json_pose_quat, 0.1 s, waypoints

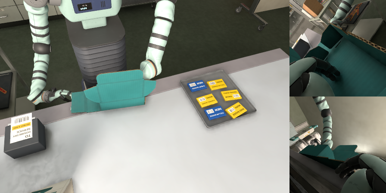R 425 -212 731, 47 77 -43, 22 36 91, 58, tips 13 4 105, 18 75 105, 4 75 105. L 539 46 795, 7 -2 -100, 14 99 -1, 65, tips 13 0 104, 18 -78 106, 4 -78 105. Base. Camera 1071 -91 1541, -55 23 -81, 34 94 3
{"right": {"position": [0.425, -0.212, 0.731], "rotation": [0.145, 0.229, 0.813, 0.516], "gripper": 0.058, "thumb": [0.013, 0.004, 0.105], "index": [0.018, 0.075, 0.105], "middle": [0.004, 0.075, 0.105]}, "left": {"position": [0.539, 0.046, 0.795], "rotation": [0.034, 0.070, 0.997, -0.007], "gripper": 0.065, "thumb": [0.013, 0.000, 0.104], "index": [0.018, -0.078, 0.106], "middle": [0.004, -0.078, 0.105]}, "base": [0.000, 0.000, 0.000]}

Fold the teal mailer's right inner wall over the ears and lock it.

{"right": {"position": [0.441, -0.212, 0.750], "rotation": [0.143, 0.240, 0.822, 0.496], "middle": [0.004, 0.074, 0.105]}, "left": {"position": [0.539, 0.047, 0.789], "rotation": [0.033, 0.070, 0.997, -0.005], "thumb": [0.014, -0.001, 0.104], "middle": [0.004, -0.078, 0.106]}, "base": [0.000, 0.001, -0.001]}
